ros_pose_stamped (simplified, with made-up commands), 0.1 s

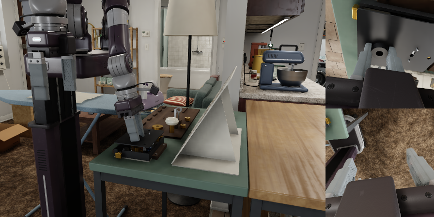R 189 -478 248, 1 1 -100, 0 -100 -1, 94. L 300 -244 66, 23 -2 -97, 10 100 0, 30. Base. Camera 532 -983 352, -19 95 -25, 98 20 1
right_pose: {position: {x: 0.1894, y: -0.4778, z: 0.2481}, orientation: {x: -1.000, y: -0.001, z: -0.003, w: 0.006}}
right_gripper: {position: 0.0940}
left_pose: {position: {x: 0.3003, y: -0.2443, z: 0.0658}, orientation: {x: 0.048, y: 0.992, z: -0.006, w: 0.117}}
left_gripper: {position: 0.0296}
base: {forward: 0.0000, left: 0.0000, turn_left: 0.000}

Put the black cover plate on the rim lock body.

right_pose: {position: {x: 0.1893, y: -0.4774, z: 0.2483}, orientation: {x: -1.000, y: -0.001, z: -0.003, w: 0.006}}
left_pose: {position: {x: 0.2999, y: -0.2448, z: 0.0637}, orientation: {x: 0.048, y: 0.992, z: -0.004, w: 0.118}}
left_gripper: {position: 0.0000}
base: {forward: 0.0001, left: -0.0001, turn_left: 0.000}
